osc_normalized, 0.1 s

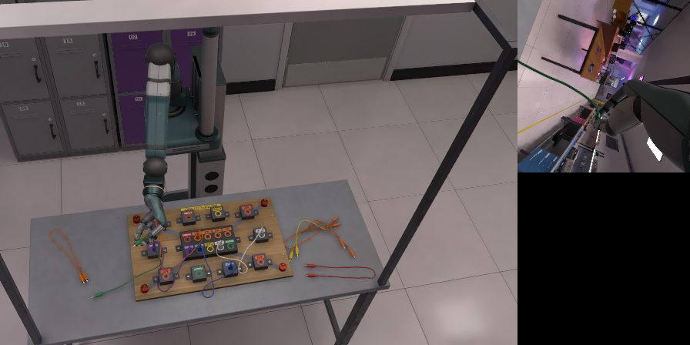R 247 660 347, 72 55 -42, -59 81 6, 1, tips 13 35 124, 16 57 125, 6 45 63. Base. Camera 276 1621 1846, -24 -59 -77, -96 25 10

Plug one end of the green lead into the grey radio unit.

[-0.041, -0.011, -0.032, -0.063, 0.097, -0.024, 1.00, 0.000, 0.000, 0.000, 0.000, 0.000, 0.000, 0.000, 0.000, 0.006, 0.000, 0.000, 0.000]
